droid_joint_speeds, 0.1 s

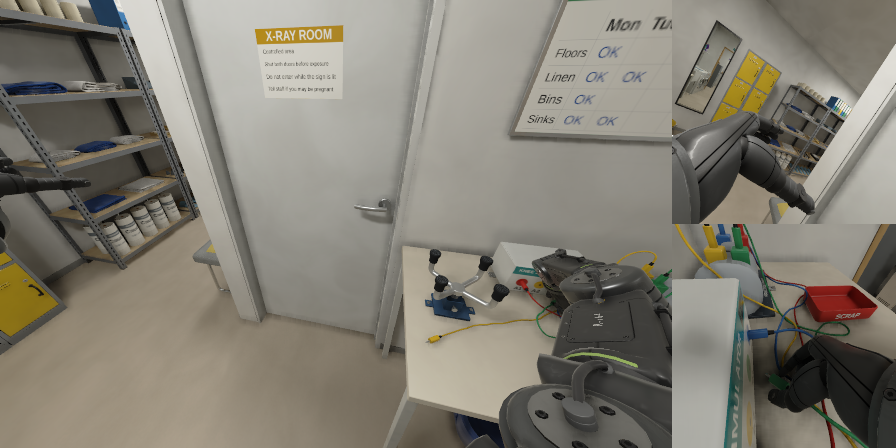R joints 54 82 -106 34 90 -48 145, 213 -860 27, 34 -44 -83, -93 -29 -23, 11, tips 12 23 104, 12 56 105, 5 37 62, -8 34 56, -18 33 50. L joints 121 55 -101 125 24 -75 161, 578 174 494, 86 -48 -18, -51 -83 -23, 81, tips 13 10 103, 18 -89 104, 3 -89 105, -11 -90 102, -24 -88 86. Torso joints 773. Base. Head -28 33. Camera 131 -44 604, 74 -39 -55, -47 -88 0

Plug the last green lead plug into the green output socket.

[-0.07, -0.04, -0.01, -0.03, 0.05, 0.04, 0.01, 0.86, 0.000, 0.000, 0.000, 0.000, 0.000, 0.000, 0.000, 0.000, 0.000, 0.000, 0.000, 0.000, 0.000, 0.000, 0.000, 0.00, 0.00, 0.00, 0.00, 0.00, 0.00, 0.00, 0.00, 0.000, 0.000, 0.000, 0.000, 0.000, 0.000, 0.000, 0.000, 0.000, 0.000, 0.000, 0.000, 0.000, 0.000, 0.000, 0.000, 0.000, 0.000, 0.00, 0.00, 0.00]
